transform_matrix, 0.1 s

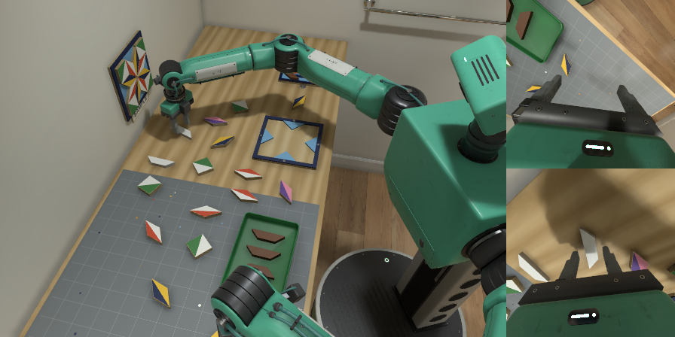R 666 -584 38, 0 1 -100, -73 -69 0, 46. L 610 227 211, 0 0 -100, 0 100 0, 110. Base. Camera 645 460 975, -14 -64 -76, -97 22 -1
right matrix: 0.688 -0.726 -0.001 0.666 -0.726 -0.688 0.006 -0.584 -0.005 -0.003 -1.000 0.038; gripper: 0.046
left matrix: -1.000 0.000 -0.002 0.610 0.000 1.000 0.001 0.227 0.002 0.001 -1.000 0.211; gripper: 0.110
base: 0.000 0.000 0.000

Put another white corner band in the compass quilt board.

right matrix: 0.693 -0.721 -0.001 0.665 -0.721 -0.693 0.007 -0.584 -0.005 -0.004 -1.000 0.024
left matrix: -1.000 0.000 -0.003 0.610 0.000 1.000 0.000 0.227 0.003 0.000 -1.000 0.211
